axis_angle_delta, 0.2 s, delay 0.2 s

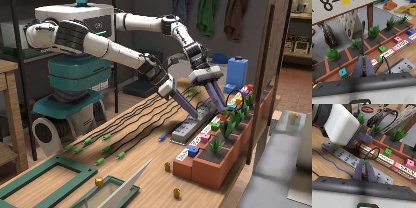R 610 -65 928, 67 26 -70, 37 -93 0, 12. L 712 -30 953, 64 -35 -69, -48 -88 0, 11. Base. Camera 943 -1114 1412, -39 84 -38, 90 43 2

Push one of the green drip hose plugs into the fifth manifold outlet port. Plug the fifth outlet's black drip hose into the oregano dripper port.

right position: 0.1 -0.1 -2.8; rotation: -0.32 0.95 0.02 2.0; gripper: 0.0
left position: -0.1 0.0 -1.6; rotation: 0.48 0.88 0.02 1.9; gripper: 0.0
base: 0.0 0.0 0.0
